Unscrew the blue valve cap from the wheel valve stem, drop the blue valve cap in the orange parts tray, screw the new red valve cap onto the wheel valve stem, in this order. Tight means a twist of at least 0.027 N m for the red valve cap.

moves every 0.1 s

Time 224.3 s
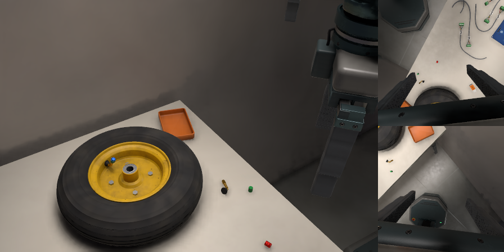C541 R565591461500600500529500596128e638537504 L553598344500600500471500404128e606545279

R502499501 L501499501500500500460
L495501504501508501460
L485505510501520503460
L471510517502531505460
L458515525502537507460e475511522
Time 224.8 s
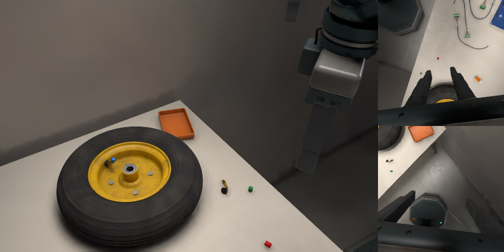C541 R566590461500600500529500596128e638537504 L548600347498600502451500413036e604546280

L449519530502540508479e471512528
L444521533501541509500e468513533
R501499500 L441521534500541509500e467515536
L441521535500541510500e467518537
L440522535499541510500e468519540
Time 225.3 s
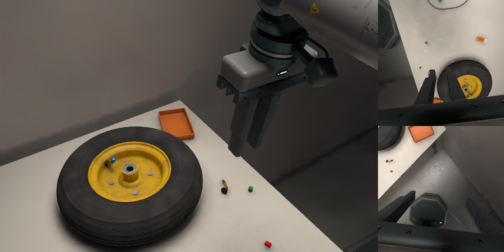C541 R565590461500600500529500596128e638537504 L528607358491599506416495446026e592551292

L440522535499541511500e469522540
L440522535498541511500e471523542
L440521534498540512500e472524543
L440521534497540512500e473525547
L440521534496540513500e474526551
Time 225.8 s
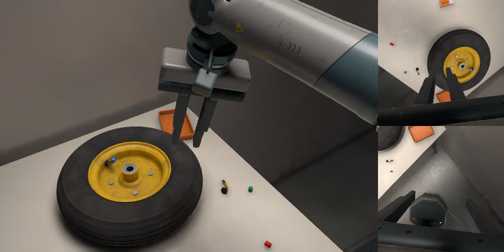C541 R565590461500600500529500596128e638537504 L504616371483598511402483498026e581559308

L441522534495540514500e474528555
L441523534494540514500e477531559
L442526534494540514500e480535563
L444530533493539515500e481538567
L451535528492539515500e487539560
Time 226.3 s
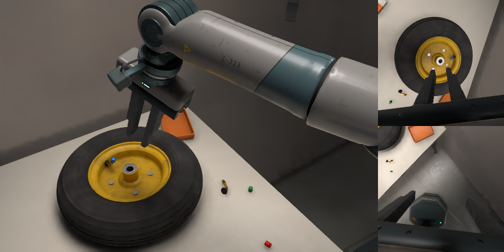C541 R565591461500600500529500596128e638537504 L479627385474595517422469554026e572571331

L461538523492539516500
L473536516491538516500
L482531510491538516500
L489521506492531514500
R502499500 L495512503
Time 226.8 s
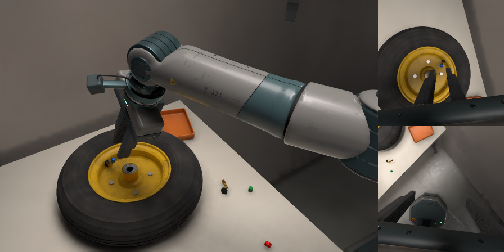C541 R565590461500600500529500596128e638537504 L469639390466592521460466585026e569582339

hold
hold
hold
hold
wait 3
L504498499
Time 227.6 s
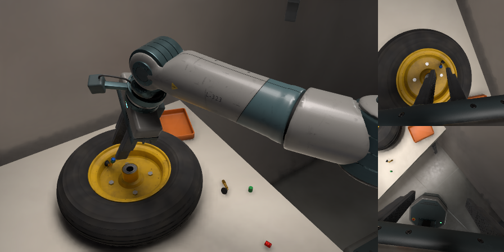C541 R565591461500600500529500596128e638537504 L468641391464591522469466589026e569583337

hold
hold
L503498500
hold
hold
L498505501497508502500
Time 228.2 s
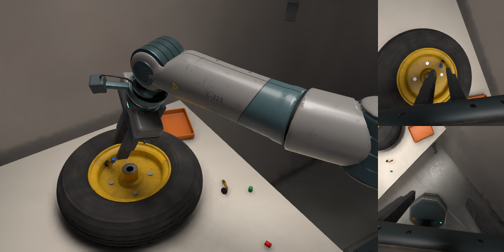C541 R565591461500600500529500596128e638537504 L469640391464591522469466589026e569583336

L494513503494515504500
L491521504491521505500
L490523506490523506500
L491522505490524506500
L493518505490525507500
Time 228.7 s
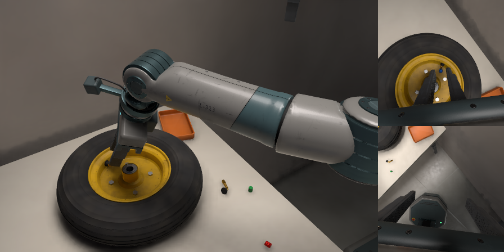C541 R565591461500600500529500596128e638537504 L464648393464591522497476597026e568589344

L496514503490525507500
L498509502491524506500
L500505500493517504500
L502502500
hold
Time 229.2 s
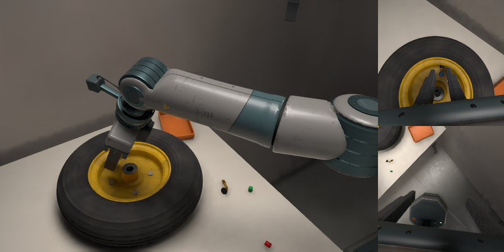C541 R565591461500600500529500596128e638537504 L463652393464591522522486596026e568593351

hold
hold
L504499500500500501500
hold
hold
hold
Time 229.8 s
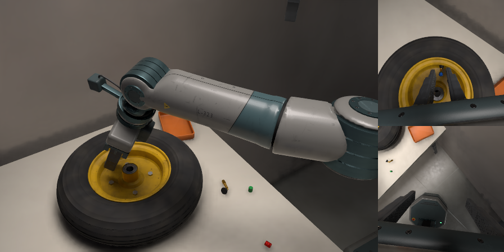C541 R565591461500600500529500596128e638537504 L463652393464591522523486596026e568593350

hold
L503498499500500500493
hold
L504498500500500500493
L504499500
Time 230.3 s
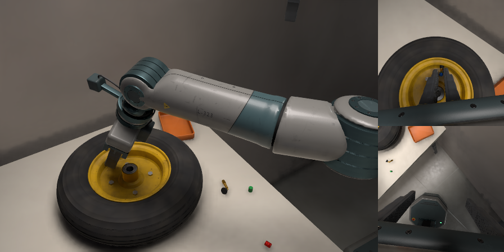C541 R565591461500600500529500596128e638537504 L463652393464591522523486596014e568593350

L504499500500500500494
hold
L503499499500500500496
hold
L503499499501497500500
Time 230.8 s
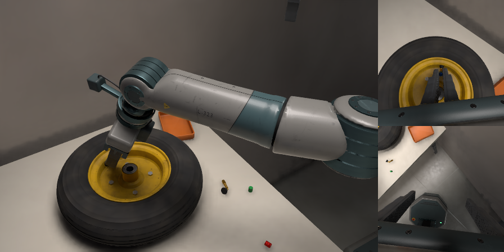C541 R565591461500600500529500596128e638537504 L463652393464591522523486596010e568593351

L503499499508479495500
L504498499517458490500
L504498499523442486500e501499506
L504498499526434485500
L504498499527431484500
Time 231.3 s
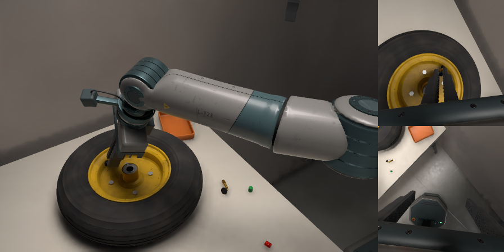C541 R565591461500600500529500596128e638537504 L463652393464591522480469593010e568592350

L504498499528430483500
L504498499528430483500
L504498500528430483497
L504498500528430483497
L504497500528429483497e502500507
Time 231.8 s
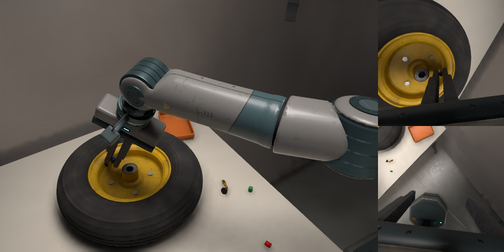C541 R565591461500600500529500596128e638537504 L463652393464591522409461513010e568592350

L503497500528429483497e502499507
Re497503499 L503497500528429483497
L503497500529430484497e500500505
L503497500528430484500
L503497499528430484500
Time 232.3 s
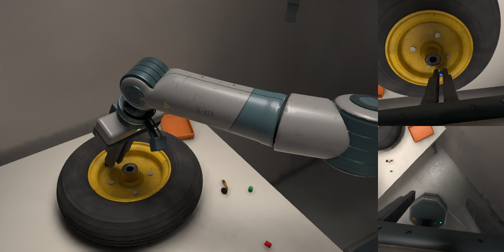C541 R565591461500600500529500596128e638537504 L463652393464591522437494423010e568591350

L503497499528429483497
L503497499528429484497
L503497499528429484497
L503497499529429484497e499500502
L503497499529430484497
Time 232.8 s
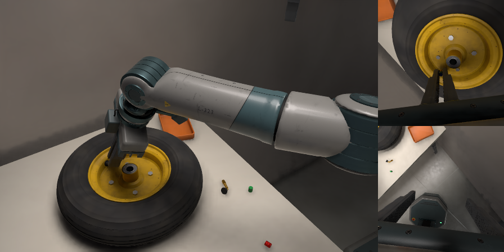C541 R565591461500600500529500596128e638538504 L463652393464591521528532410010e568591350

L503497499529430484497
L503497499528430483500
L503497499528429483500
L503498499528429483500e500503510
L503498499528429484500
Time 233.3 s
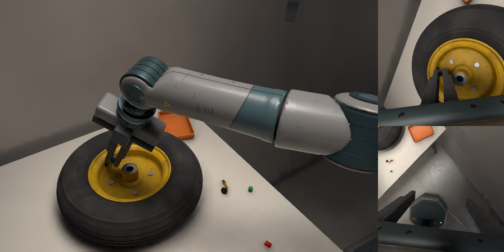C541 R565591461500600500529500596128e638537504 L463652393464591522591539487010e568590351

L503498499528430484500
L503498498528430484500
L503498498527433484500
L503498499520450488500
hold
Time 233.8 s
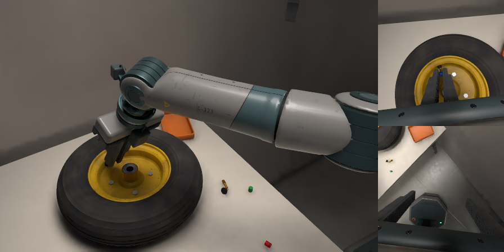C541 R565591461500600500529500596128e638537504 L463651393464591522572512568010e568590350

L504498499505487497500
hold
hold
hold
hold
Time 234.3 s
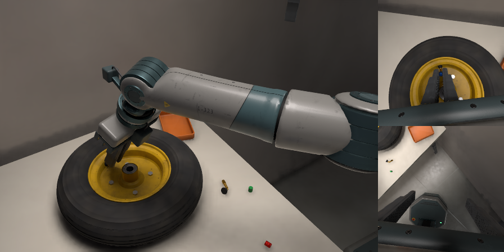C541 R565591461500600500529500596128e638537504 L463651393464591522559504581010e568590350

L504498499500500500510
L504498499500500500508
L504498499499503501500
L503499500492521506500e500501505
L503499500483541511500
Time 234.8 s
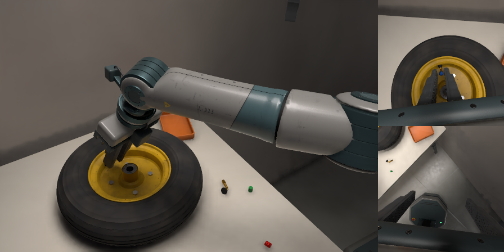C541 R565591461500600500529500596128e638537504 L463651393464591522567509574018e568590350

L503499500477558514500
L504499500473566516500
L504499499472569517500
L504499499472570517500
L503499499472570517500
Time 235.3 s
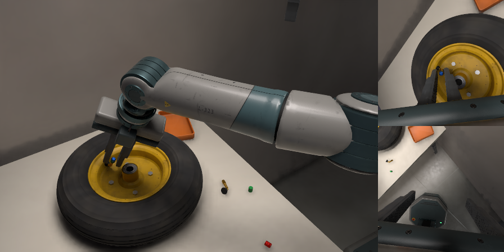C541 R565591461500600500529500596128e638537504 L463651393464591522593537499018e568590349

L503499500472570517500e501504509
L504500500472570517500
L503498499472570517500
L504499499472570517500
L504499499472570517500
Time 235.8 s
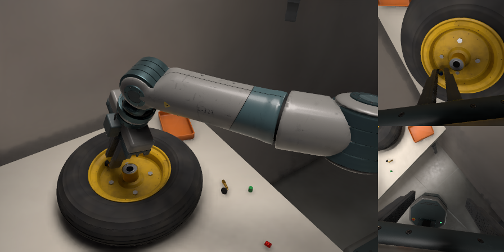C541 R565591461500600500529500596128e638537504 L463651393464591522530534411018e568590350

L504499499471571518500
L503499499472571518500
L503499499472571518500
L503499500472570517500e502504510
L503499500471570517500
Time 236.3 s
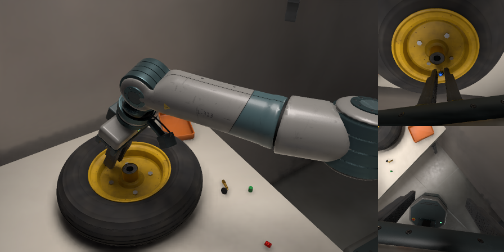C541 R565591461500600500529500596128e638537504 L463652393464591522439495421018e568591349

L503498500471570518500
L503498500472570518500
L503498499472570518500
L503499500472570517500
L503499500471570517500
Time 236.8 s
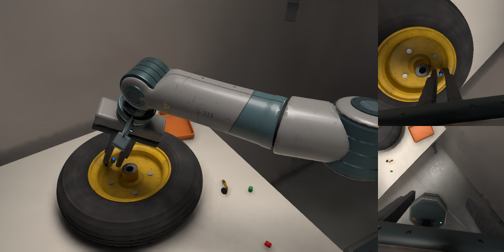C541 R565590461500600500529500596128e638537504 L463651393464591522407463500018e568592349

L504499500471570517500e501501508
L504499500472571517500
L503498499472571517500
L503499499472571517500
L503500499472570518500
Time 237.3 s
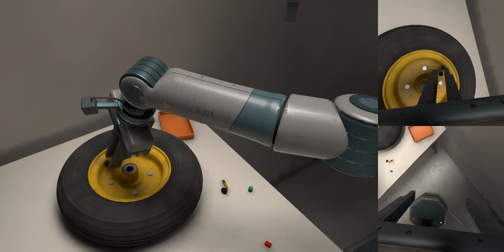C541 R565590461500600500529500596128e638537504 L463651393464591522460464584018e568592350

L504500500473567517500
L503499499480549513500
L503498500489529507500
L503498500
L504498500498505501493
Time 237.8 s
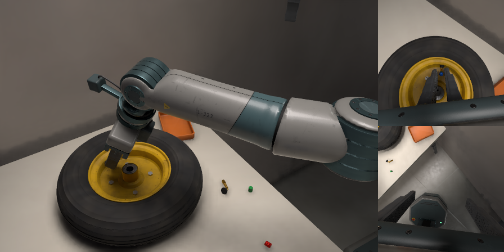C541 R565590461500600500529500596128e638537504 L463652393464591522522486596018e568592349

hold
L503498499
L503498499500500500496
hold
L503498499500499500496
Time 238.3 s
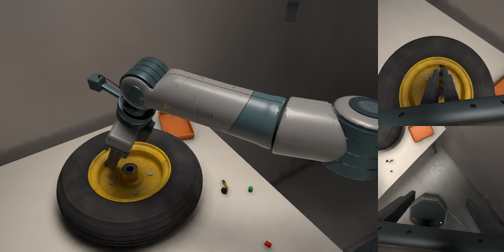C541 R565591461500600500529500596128e638537504 L463652393464591522524486596011e568593350

hold
hold
hold
L503498499509479496500
L503498499517458491500e500499502
L503498499524441486500
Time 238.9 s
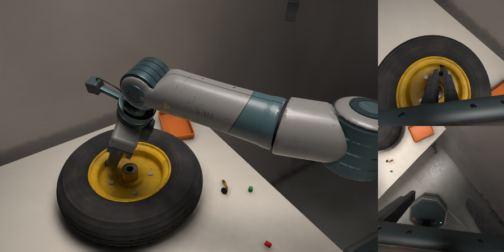C541 R565591461500600500529500596128e638537504 L463652393464591522506479598011e568592349

L503498499526434484500
L504497499527431483500
L504497499528430484500
L504497499528429484500
L504497499528429483500e501499505
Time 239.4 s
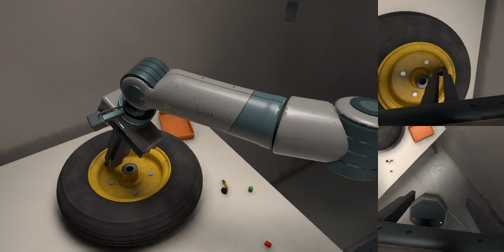C541 R565591461500600500529500596128e638537504 L463652393464591522425458551011e568592348

L504497499528430483500e501499508
L504497499528430483500
L504497499528430483500
L504497499528429483500
L504497499528429483500
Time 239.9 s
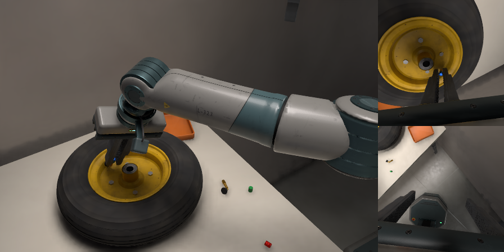C541 R565591461500600500529500596128e638537504 L463652393464591522411474463011e568591349

L504497499528429483500
L504497499529430483500e500500507
L504497499529430483500
L504497499528430483500
L504497499528429483500
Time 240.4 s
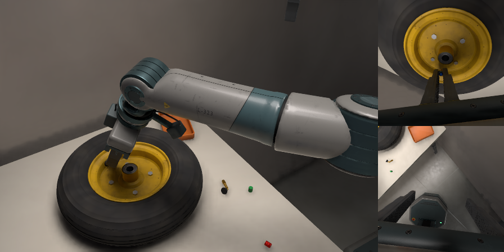C541 R565591461500600500529500596128e638537504 L463652393464591522489520403011e568590349

L504497499528429483500
L504497499528430483500
L504497499528430483500
L504497499528430483500e502500508
L504497499528429483500
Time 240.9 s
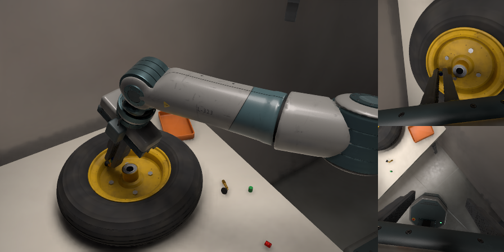C541 R565591461500600500529500596128e638537504 L463651393464591522569541440011e568590350

L504497499528429484500
L504497499528429483500
L504497499528430484500
L504497499529430483500
L504497499527433484500
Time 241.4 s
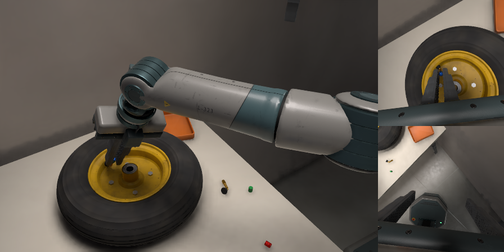C541 R565591461500600500529500596128e638537504 L463651393464591522589527537011e568589349

L504497499520450488500
hold
hold
hold
hold
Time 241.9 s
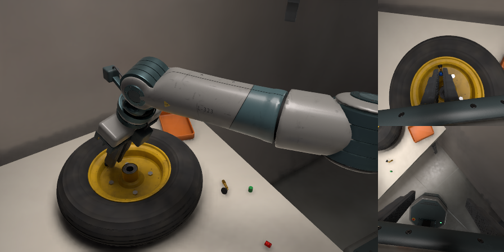C541 R565591461500600500529500596128e638537504 L463651393464591522560504580011e568589349

hold
L504497499500499501510
L504497499500500501506
L504497499500500500500
hold
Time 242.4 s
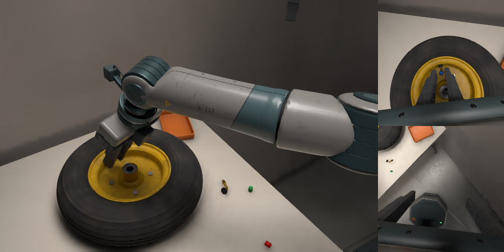C541 R566590461500600500529500596128e638537504 L463651393464591522559504581021e568589348

L503500501499503501500
L503500500492521505500e501502509
L503499499484541510500
L503498499477558514500
L503498500474566516500
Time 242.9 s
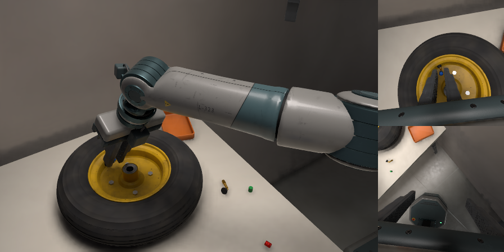C541 R565591461500600500529500596128e638537504 L463651393464591522581519556017e568589349

L504499500472569517500
L503499499472570517500
L503499499472570518500
L503499499472570517500
L504500499472570517500
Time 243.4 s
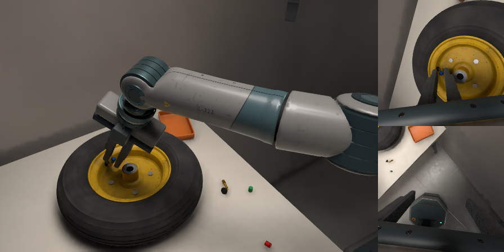C541 R565591461500600500529500596128e638537504 L463651393464591522581542460017e568590349

L504499500472570517500e501502508
L504499500472570517500
L503498500472570518500
L503498500472571518500
L503499499471571518500
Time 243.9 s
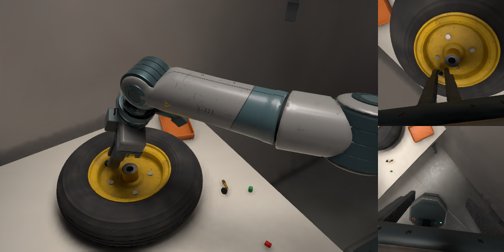C541 R565591461500600500529500596128e638537504 L463651393464591522502524403017e568590349

L503500499471570517500
L503499499471570517500
L503499500472570517500
L503499500472571517500
L503499500472570517500e501503507
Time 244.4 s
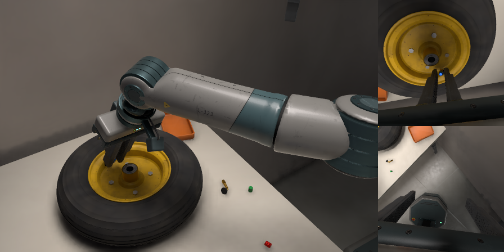C541 R565591461500600500529500596128e638537504 L463651393464591522420482443017e568591349

Re497502498 L503500499472570518500
L503499499472570518500e500501504
L503500499472570518500
L503498500472571518500
L503498500472571517500
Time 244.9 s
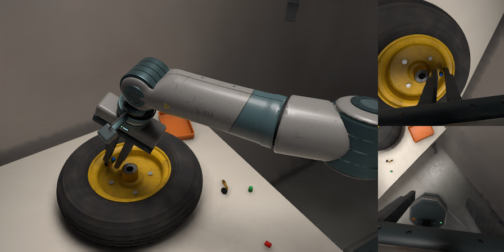C541 R565591461500600500529500596128e638537504 L463651393464591522418458539017e568591349

L503499500471570517500
L503499500472570517500
L504499499472570518500
L504499499473567517500
L503498499480550513500
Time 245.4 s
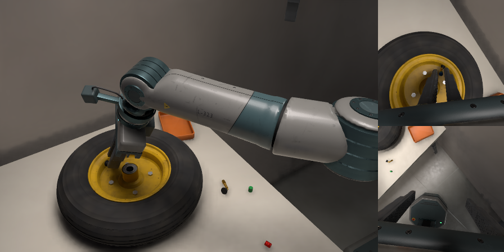C541 R565591461500600500529500596128e638537504 L463651393464591522497476597017e568592348

L503498500
hold
L503499500498504501493
hold
L504499500500500500496
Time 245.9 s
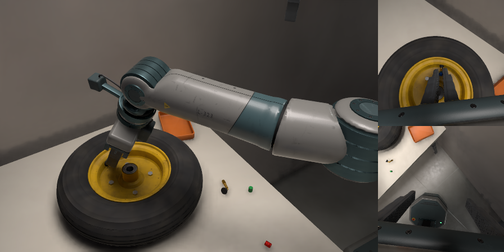C541 R565591461500600500529500596128e638537504 L463651393464591521523486596010e568593349

L503499499
L503499499500500500497
L503499499500500500497
L503499499500500500497
L503499499500500500497
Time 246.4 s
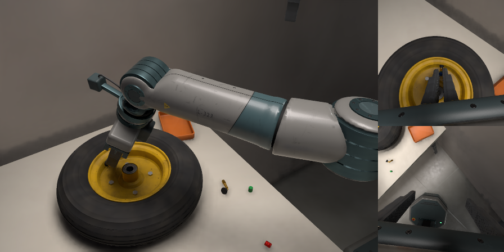C541 R565591461500600500529500596128e638537504 L463651393464591522523486596010e568593350

L503499499500500500497
L503499499500500501497
L503499499500500501497e500498502
L503499499500500501497
L503499499500500500497
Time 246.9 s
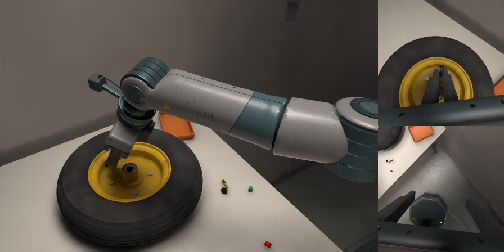C541 R565591461500600500529500596128e638537504 L463651393464591522523486596010e568592349

L503499499500500500497
L503499499500500500497
L503499499499500500497
L503499499499500500497
L503499499499500500497
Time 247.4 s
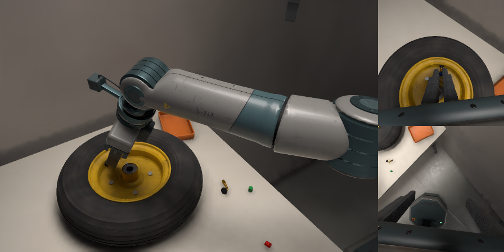C541 R565591461500600500529500596128e638537504 L463651393464591522523486596010e568592350

L503499499500500500497
hold
hold
L504499499508479496500
L504498499517457491500
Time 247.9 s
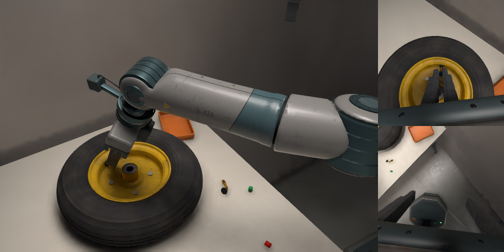C541 R565591461500600500529500596128e638537504 L463651393464591522520484597010e568592350

L504498499524440486497
L504498499527433484497
L504498499528431483497
L504498499528430483500
L504498499528430483497e500500509
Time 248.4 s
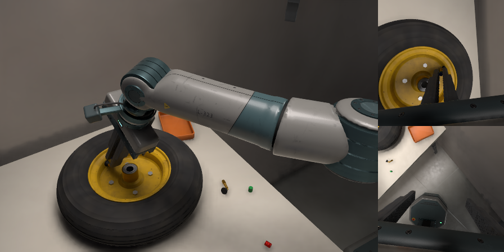C541 R565591461500600500529500596128e638537504 L463651393464590522438459567010e568592348

L504497499528430483497e500499509
L504497499528430483497e500499509
L504497499528430483497e500501508
L504497499528430483497e500500509
L504497499528429483497
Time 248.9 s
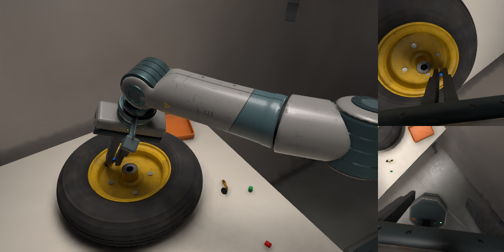C541 R565591461500600500529500596128e638537504 L463651393464591522407467482010e568590348

L504497499528429483497
L504497499528429483497
L504497499529430483500
L504497499529430483500
L503497499529430483500
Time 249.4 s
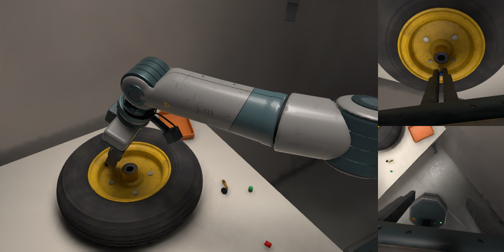C541 R565591461500600500529500596128e638537504 L463651393464591522470511405010e568590348

L503497499528429483500
L503497499528429483500e502501509
L503497499528429483500
L504497499528430483500
L504497499528430483500
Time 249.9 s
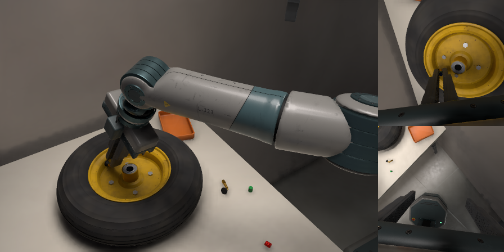C541 R565591461500600500529500596128e638537504 L463651393464591522562540433010e568590349

L504497499528430484500
L504497498528429484500e499499503
L504497498528429483500e502500506
L504497498528429483500e501500509
L504497499528430483497e501501508
